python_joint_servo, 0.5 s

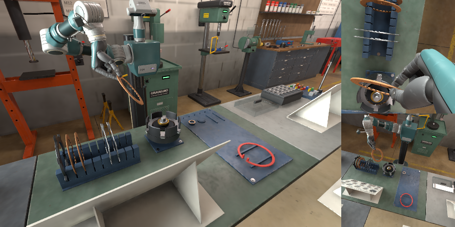R joints 130 65 -105 94 -70 98 -29, 525 -284 333, 43 61 -66, -29 -61 -74, 0, tips 15 39 124, 17 52 126, 7 45 63, -10 43 56, -22 42 51. Torso joints 695. Base. Camera 1167 -427 524, -75 45 -49, 50 86 2
arm.servo_j([2.265, 1.128, -1.835, 1.648, -1.229, 1.702, -0.502])
arm.gripper.move(0.000)
arm.move_thumb(0.015, 0.039, 0.124)
arm.move_index(0.017, 0.052, 0.126)
arm.move_middle(0.007, 0.045, 0.063)
arm.move_ring(-0.010, 0.043, 0.056)
arm.move_little(-0.022, 0.042, 0.051)
torso.move(0.695)
base.move(0.000, 0.000, 0.000)

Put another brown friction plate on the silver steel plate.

arm.servo_j([2.195, 1.302, -1.790, 1.963, -1.207, 1.353, -0.155])
arm.move_thumb(0.017, 0.050, 0.120)
arm.move_index(0.018, 0.041, 0.121)
arm.move_middle(0.007, 0.044, 0.063)
arm.move_ring(-0.010, 0.042, 0.056)
arm.move_little(-0.021, 0.041, 0.051)
